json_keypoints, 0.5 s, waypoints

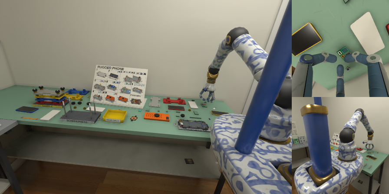R 582 54 55, -1 -1 -100, 92 38 -1, 21, tips 0 -18 132, 16 9 132, -16 9 133. Base. Camera -466 471 504, 92 5 -40, 8 -100 5
{"arm": {"points": [583.1, 55.4, 175.3, 563.5, 46.2, 55.5, 601.3, 61.8, 55.1], "thumb": [0.0, -18.2, 132.2], "index": [16.1, 9.3, 132.4], "middle": [-16.2, 9.2, 132.5]}, "base": [0.0, 0.0, 0.000]}

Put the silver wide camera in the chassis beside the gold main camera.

{"arm": {"points": [661.1, 27.6, 150.2, 642.0, 19.3, 30.2, 680.3, 32.9, 30.1], "thumb": [0.0, -18.3, 132.2], "index": [16.1, 9.4, 132.3], "middle": [-15.8, 8.6, 132.6]}}
